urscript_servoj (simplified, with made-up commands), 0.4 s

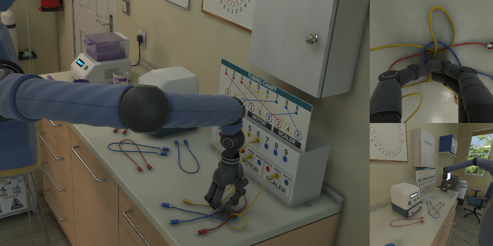R joints 115 56 -130 101 -70 10 -61, 739 -481 915, 0 0 -100, -97 -23 0, 0, tips 0 -13 160, 15 1 159, -15 12 162. Torso joints 686. Base. Camera 79 -1747 1909, 33 84 -44, 94 -34 5
servoj([2.0148, 0.9781, -2.2608, 1.7645, -1.2176, 0.1762, -1.0717])
rq_move(255)
set_thumb([0.000, -0.013, 0.160])
set_index([0.015, 0.001, 0.159])
set_middle([-0.015, 0.012, 0.162])
set_torso([0.686])
set_base([0.000, 0.000, 0.0000])

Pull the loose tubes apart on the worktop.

servoj([2.0079, 0.9798, -2.2608, 1.7658, -1.2107, 0.1697, -1.0705])
set_thumb([0.000, -0.015, 0.158])
set_index([0.015, 0.013, 0.158])
set_middle([-0.015, 0.014, 0.159])
set_base([0.000, 0.000, -0.0001])
